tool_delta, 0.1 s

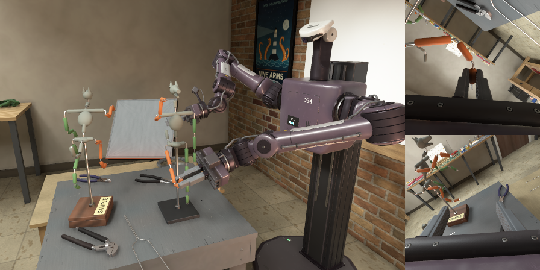R -130 262 1089, -92 26 -28, -17 39 91, 80. L -57 340 708, -88 26 -40, 48 49 -73, 10. Base. Camera 1281, 0 28 96, 100 0 0

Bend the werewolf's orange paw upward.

R500500500 L502496500495496524490 B500500500
